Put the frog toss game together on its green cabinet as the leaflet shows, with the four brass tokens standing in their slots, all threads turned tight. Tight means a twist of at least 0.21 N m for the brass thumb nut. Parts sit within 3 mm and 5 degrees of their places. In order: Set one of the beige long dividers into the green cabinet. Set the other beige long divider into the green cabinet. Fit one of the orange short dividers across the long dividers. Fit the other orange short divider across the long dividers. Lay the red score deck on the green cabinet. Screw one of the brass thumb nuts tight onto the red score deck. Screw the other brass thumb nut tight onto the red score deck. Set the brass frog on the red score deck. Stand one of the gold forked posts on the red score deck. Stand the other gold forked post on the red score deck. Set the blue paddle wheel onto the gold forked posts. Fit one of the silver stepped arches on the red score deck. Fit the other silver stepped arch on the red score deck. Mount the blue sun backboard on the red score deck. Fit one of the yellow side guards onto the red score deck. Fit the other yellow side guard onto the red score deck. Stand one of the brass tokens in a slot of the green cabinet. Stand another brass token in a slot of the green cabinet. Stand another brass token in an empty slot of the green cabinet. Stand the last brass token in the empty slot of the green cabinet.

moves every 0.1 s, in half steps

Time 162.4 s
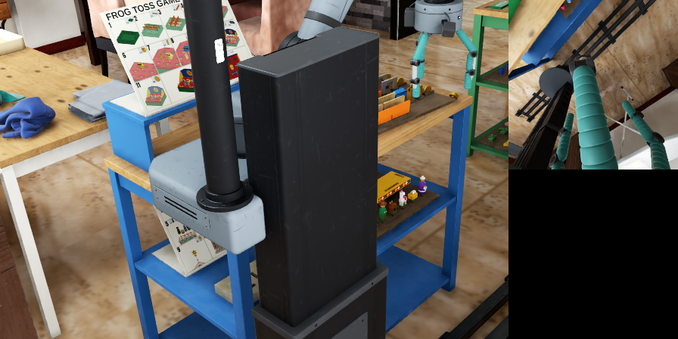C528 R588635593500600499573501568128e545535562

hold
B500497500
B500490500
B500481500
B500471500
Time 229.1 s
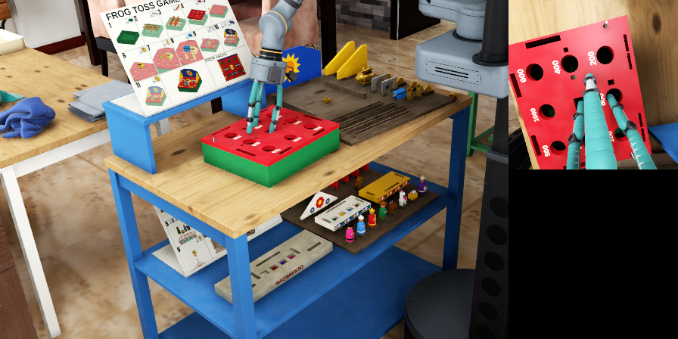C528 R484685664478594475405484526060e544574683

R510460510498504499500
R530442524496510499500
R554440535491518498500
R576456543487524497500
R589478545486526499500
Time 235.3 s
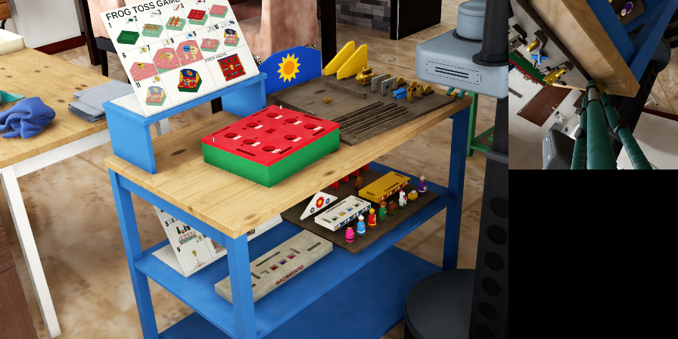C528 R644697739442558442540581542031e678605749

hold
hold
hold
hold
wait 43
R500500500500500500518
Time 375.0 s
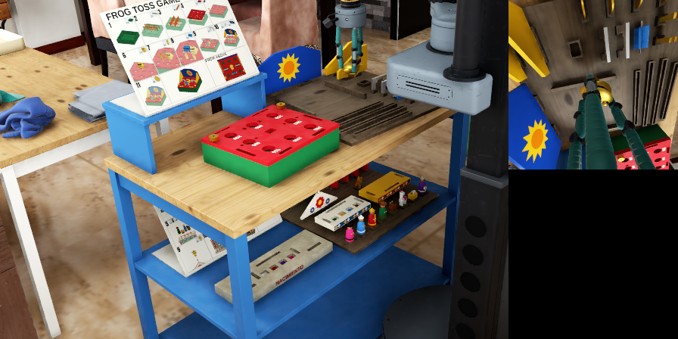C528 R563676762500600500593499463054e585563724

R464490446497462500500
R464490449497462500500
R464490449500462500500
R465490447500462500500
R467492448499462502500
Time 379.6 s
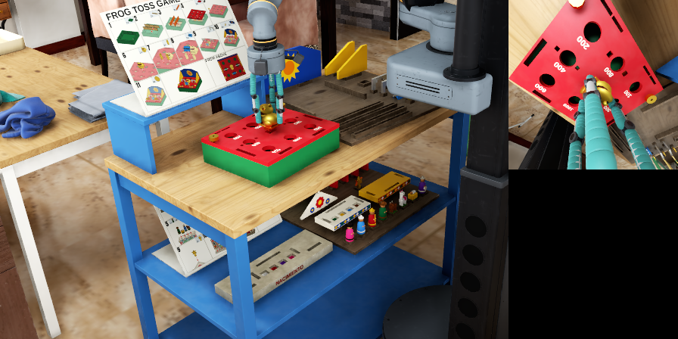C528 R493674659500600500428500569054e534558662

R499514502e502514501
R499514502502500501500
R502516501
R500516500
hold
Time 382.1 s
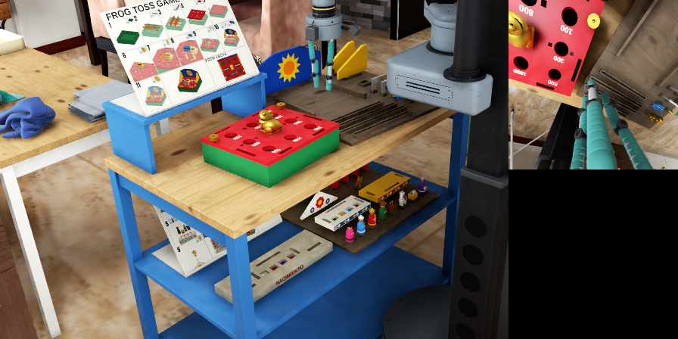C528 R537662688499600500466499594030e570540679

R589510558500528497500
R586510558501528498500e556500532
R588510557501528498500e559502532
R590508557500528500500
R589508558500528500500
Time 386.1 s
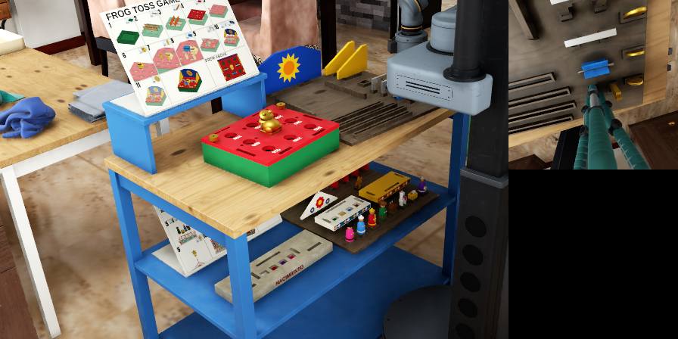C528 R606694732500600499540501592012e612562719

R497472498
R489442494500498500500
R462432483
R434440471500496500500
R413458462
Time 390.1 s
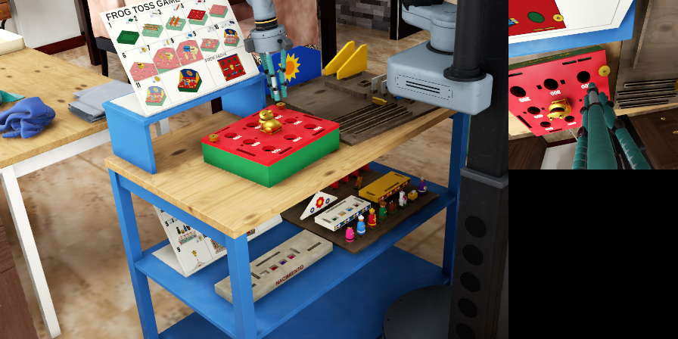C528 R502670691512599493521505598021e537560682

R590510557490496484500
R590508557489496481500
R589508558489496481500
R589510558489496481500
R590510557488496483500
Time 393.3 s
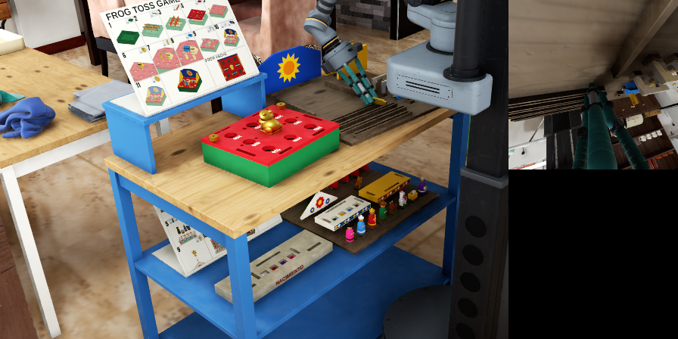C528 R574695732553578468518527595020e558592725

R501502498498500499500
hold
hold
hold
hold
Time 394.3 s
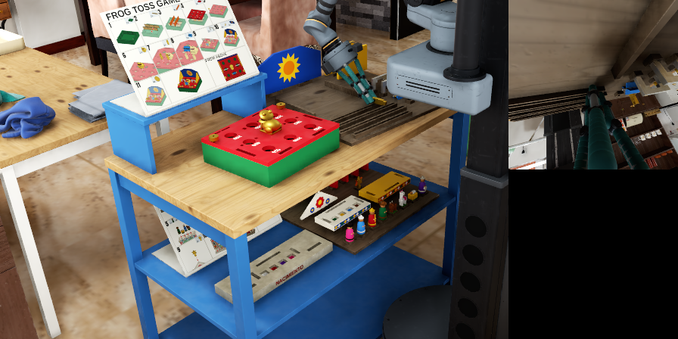C528 R574695731553578467518528594012e558593725

R498474499503500502500e509468495
R491446495507500508500e517434488
R474432482512500514500e511404473
R451434466515502517500
R431446455518502519500
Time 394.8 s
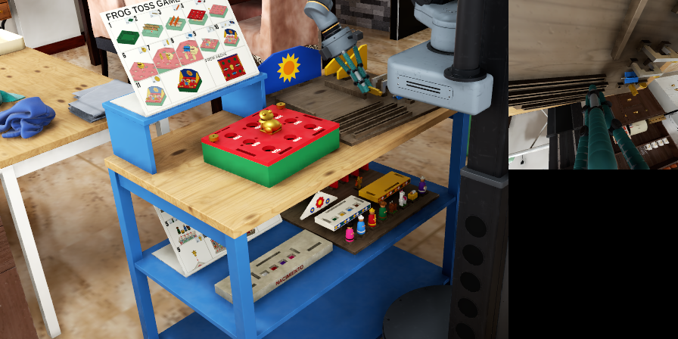C528 R568683728545585475516520597012e560574719

R420458449517502521500
R418468445518502522500
R418472445519502525500
R415474446520502526500
R414472447520502526500
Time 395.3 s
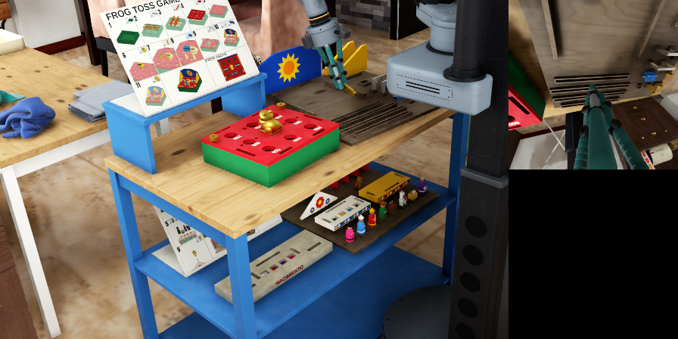C528 R546674714525596492514504599012e558555701

R415472446520502526500
R415474446520502526500e506468431
R415474446522502527500
R414472447522502527500
R415472446520502529500
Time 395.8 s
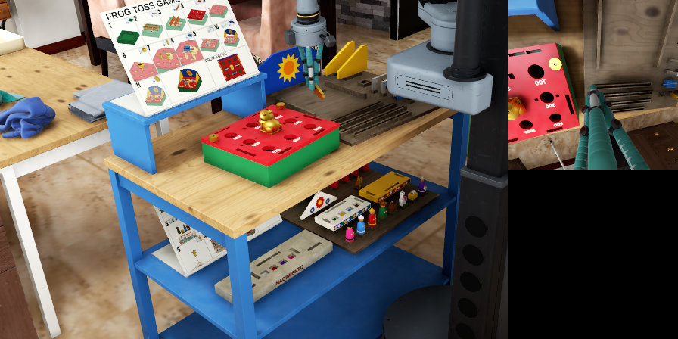C528 R524667700501599513517487598012e558547682

R415472446520502529500
R415470446522502527500
R415470446522502527500
R415470446520502529500
R415472446520502529500
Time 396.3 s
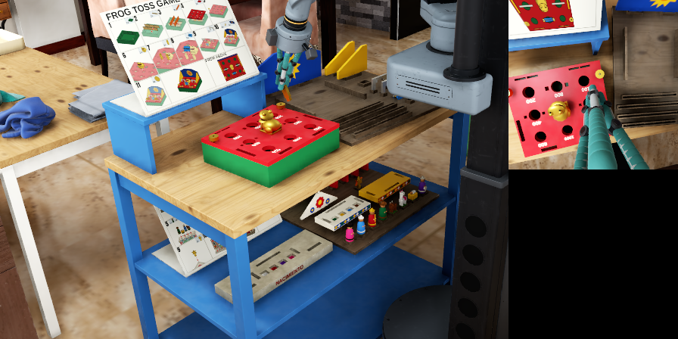C528 R501659685477592532523473594012e558547665

R415474446520502526500
R414480444520502526500
R415496446520500526500
R420514449519500525500
R440540463515500522500
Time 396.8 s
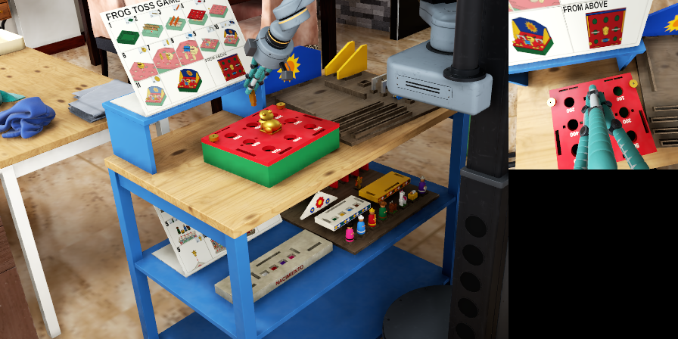C528 R478657670458577547531463588012e551559649

R463560479512500520500
R487560494508500512500
R499548502
R502528504
hold
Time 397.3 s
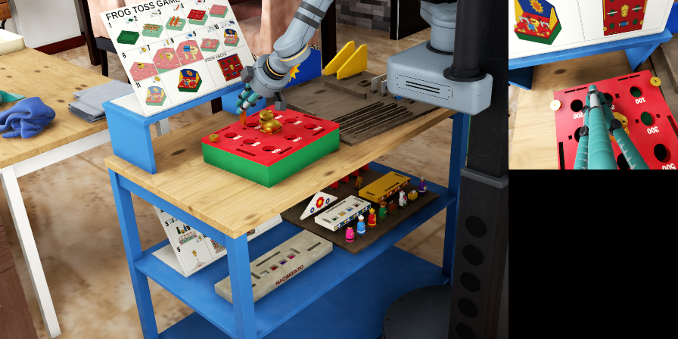C528 R473669667451570552535460585012e546574644

R502502501
hold
hold
hold
R500504503496498499500
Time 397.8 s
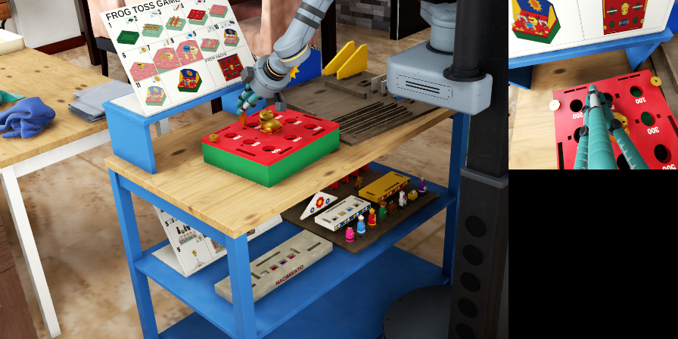C528 R473670667451570552534461585012e546574644

R502508504490498500500
R503508502491498498500
R501508498
R500512500
R500516500
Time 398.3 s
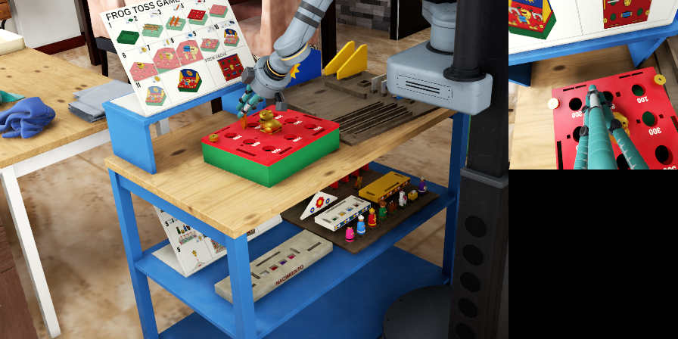C528 R474672668451573548533464588012e547574646

R502518501
R502516501
R502510501
hold
hold
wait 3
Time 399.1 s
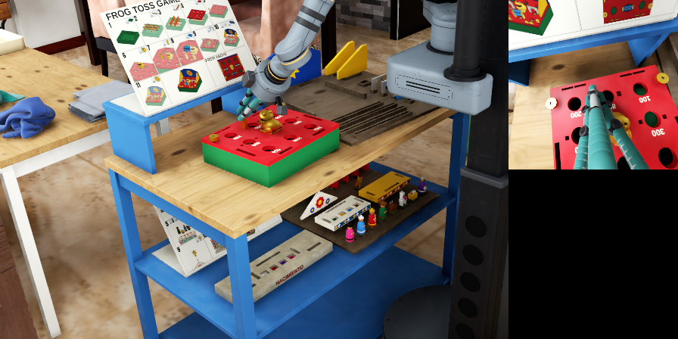C528 R474674668451572548533464587012e546576646

R502506501500500500510
R502506501500500500507
hold
hold
R497486500
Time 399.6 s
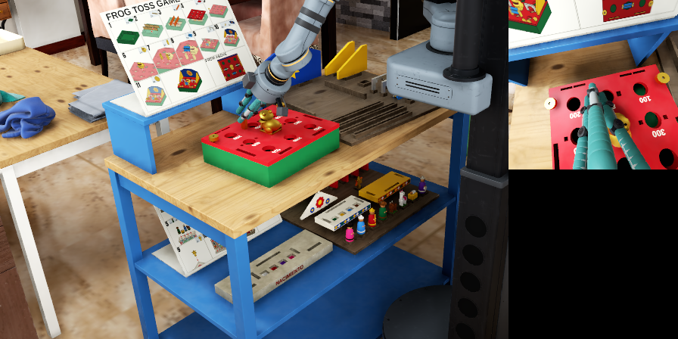C528 R474675668451572548533464587019e547577646

R500456500
R504440501494506501500
R510444500485516503500
R519458502478524505500
R527468504477526507500
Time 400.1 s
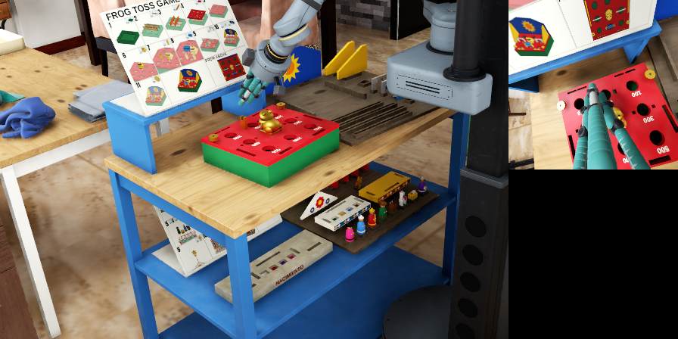C528 R476662668454576545545476586019e550565648

R539480505477526507511
R543490506477528507500
R543498506478528505500
R542504508479526504500
R541506507479526504500
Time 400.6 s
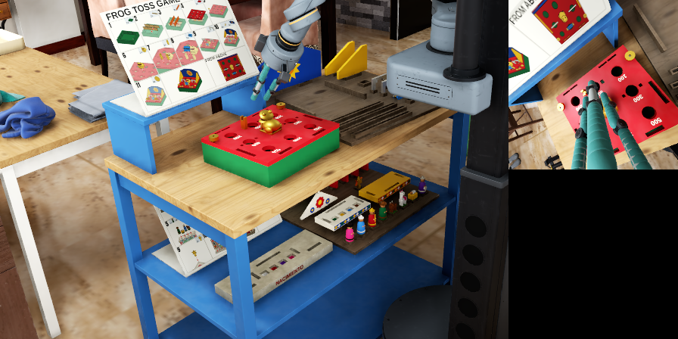C528 R488660670460582540566496575030e558559652

R541508507479528504500
R539510505479530504500
R539512505479530504500
R539512505479528504500
R539512505480528502500
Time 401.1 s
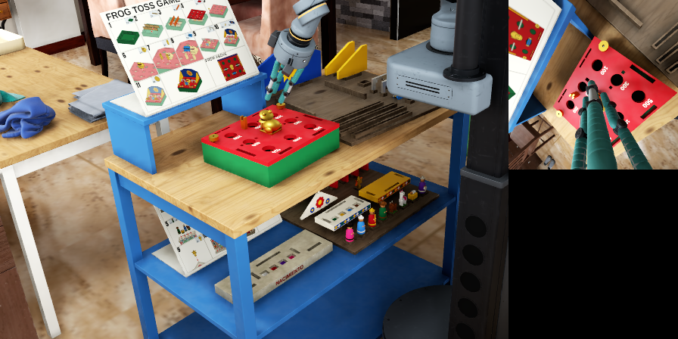C528 R499663671466588533584512553030e564556655

R539512505482530501500
R536512506482530501500
R538512507482530501500
R539512505482530501500
R539512505482530501500
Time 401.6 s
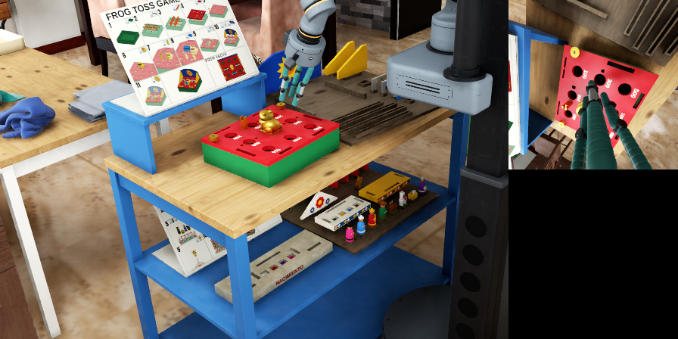C528 R509666673473593527595520525030e568554658

R536510506482532501500
R536510506483532499500
R536512506484532498500
R539512505484532498500
R539512505486532499500
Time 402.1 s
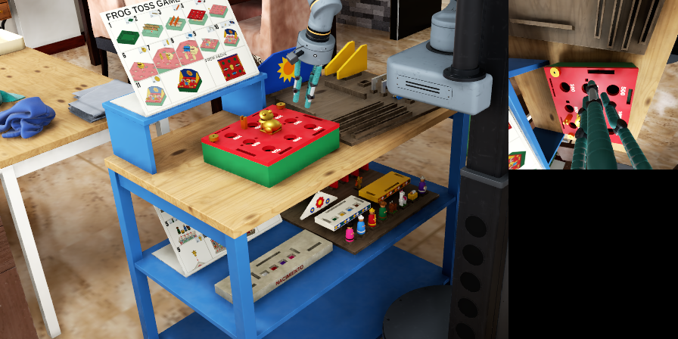C528 R519669674480596520597521492030e571553662

R539512505486532499500
R539512505485530496500
R539512505485532496500
R537512504488532496500
R539510505488532496500
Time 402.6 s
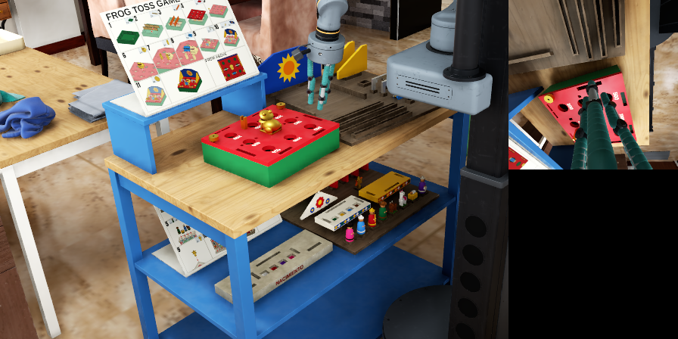C528 R529672675488598512591516462030e574552665

R542512505488534496500
R541512507488534496500
R543512506488532493500e510508516
R543512506489532494500
R545514505491532493500
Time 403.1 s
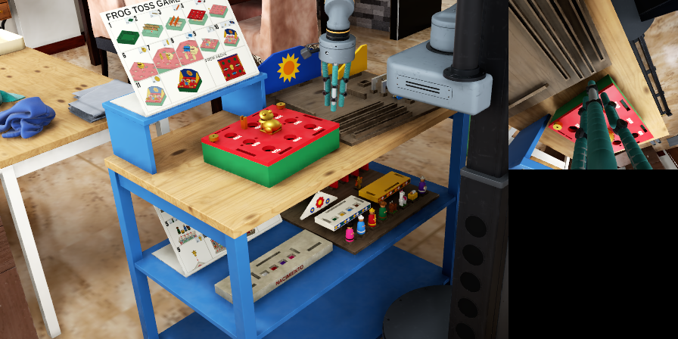C528 R541675677495600505575507434030e577552669

R546514506491534493500
R546514506491534493500
R539510505492526494500
hold
R504502501
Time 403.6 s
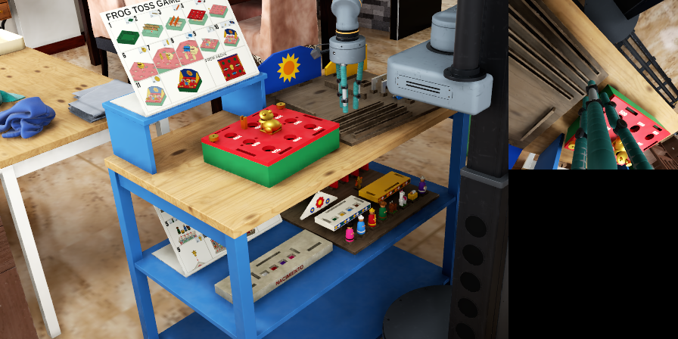C528 R550678678500600499559499419030e579553672

hold
hold
B501497500
B501490500
B500480500
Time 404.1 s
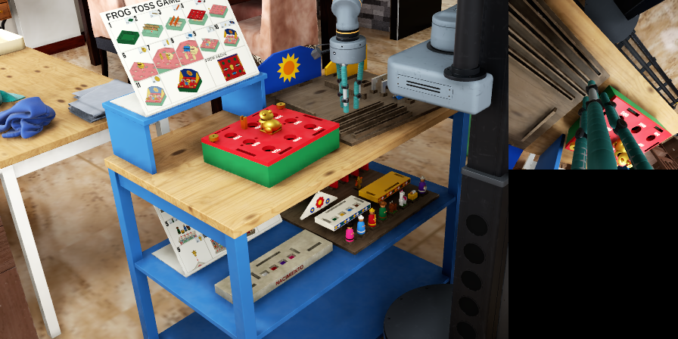C528 R551678680501600500559499420030e580553674

B500469500
B500459500
B500450500
B500443500
B500438500
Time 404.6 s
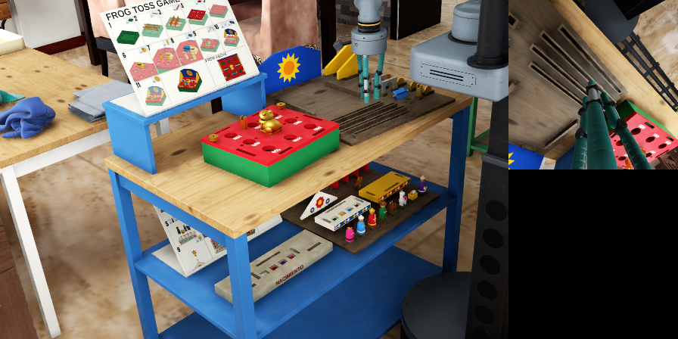C528 R570678697501600500560499420030e597553689

B501435500
B501433500
B500432500
B500434500
B500437500
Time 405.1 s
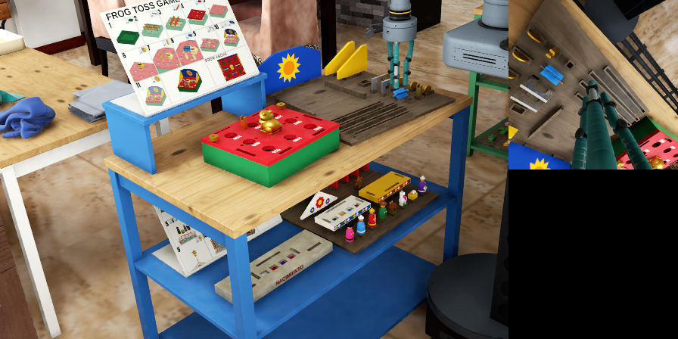C528 R597678722500600499560499420030e624553714

B500442500
B500449500
B500457500
B501466500
B501476500
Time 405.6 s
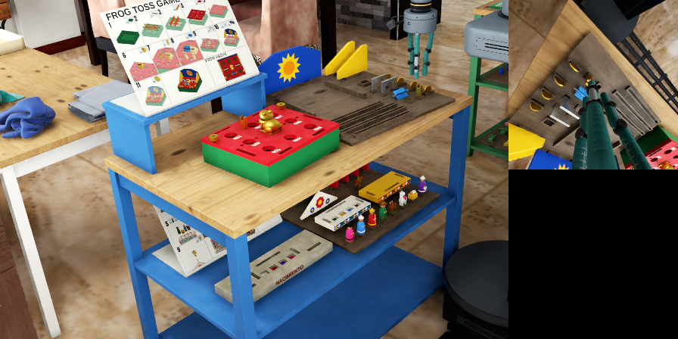C528 R614678737500600499560499420030e643553731

B499487500
hold
hold
hold
hold
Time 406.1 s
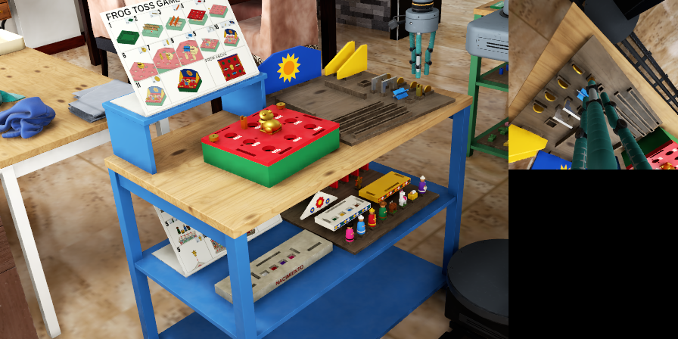C528 R615678739500600500560499420030e645553733

hold
hold
hold
hold
hold
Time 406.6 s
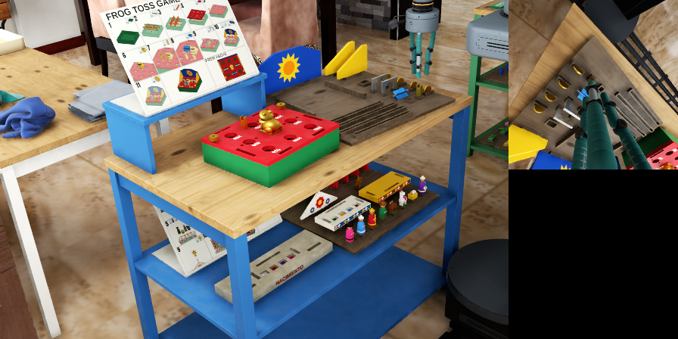C528 R616678739500600499560499420030e645553733

hold
R500528503
R499556504
R498568503
R499564502
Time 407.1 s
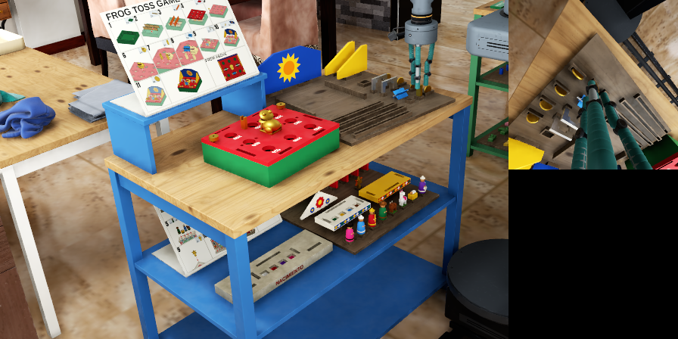C528 R616689740501600499560499420030e641560735

R501542498
R501520498
R500506500
hold
hold
R500500500500500500470
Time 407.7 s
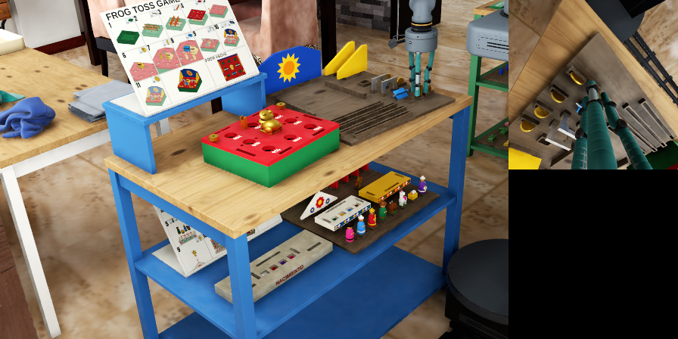C528 R616694740500600499559499420030e638565735

hold
hold
hold
hold
hold
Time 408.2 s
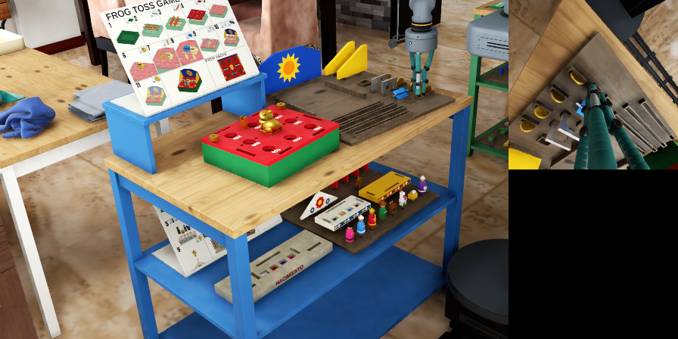C528 R616694739500600499559499420013e638565735

hold
hold
hold
hold
R498472499
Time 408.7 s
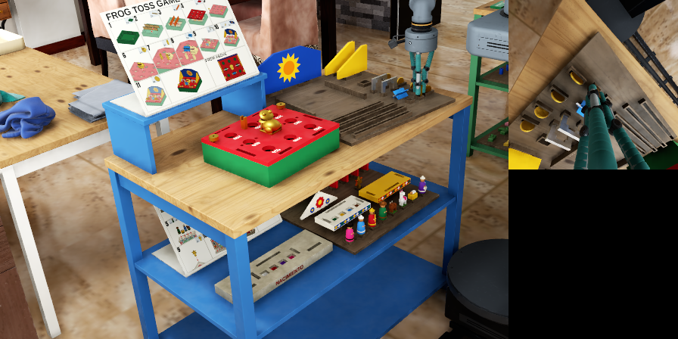C528 R616694739500600499559499420012e638565735

R490444497500498500500
R465434490
R437438483500496500500
R413454477501494498500
R403470474500494500500
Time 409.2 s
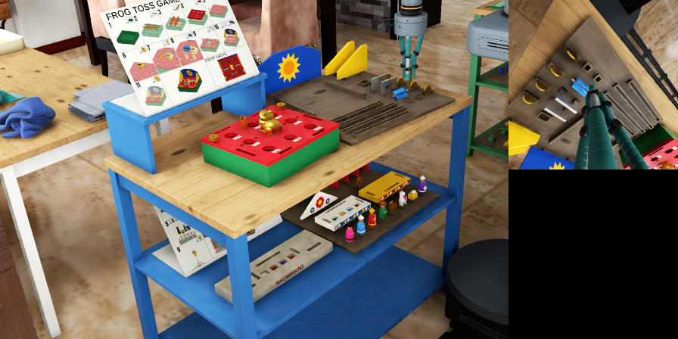C528 R604679736500600500562500421012e637556732

R400480474500496500500
R400484474500496500500
R399484473499494502500e445528489
R399484473500494503500
R400484474500494503500
